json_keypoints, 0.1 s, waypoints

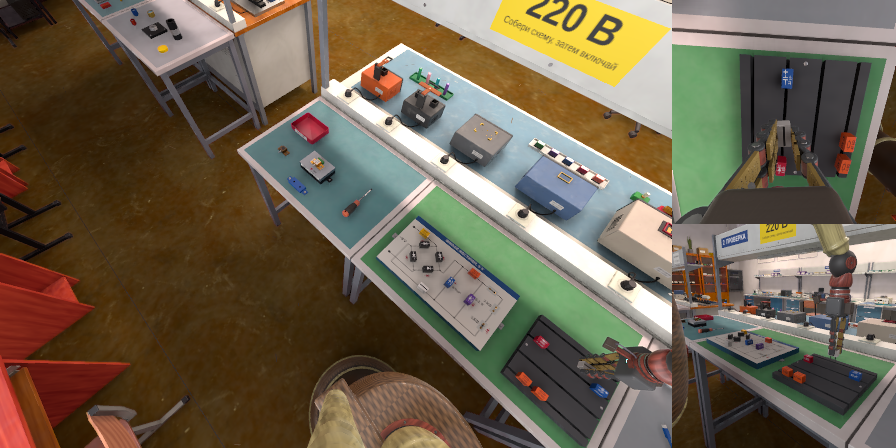R 635 -188 107, 0 1 -100, -96 -26 0, 19. Base. Camera 16 240 1055, 26 38 -89, 82 -57 0
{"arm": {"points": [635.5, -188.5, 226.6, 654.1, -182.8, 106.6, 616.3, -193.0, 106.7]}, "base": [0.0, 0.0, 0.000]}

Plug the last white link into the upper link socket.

{"arm": {"points": [636.1, -165.0, 233.1, 645.1, -161.9, 113.0, 625.6, -167.5, 113.1]}, "base": [-0.3, 0.2, 0.000]}
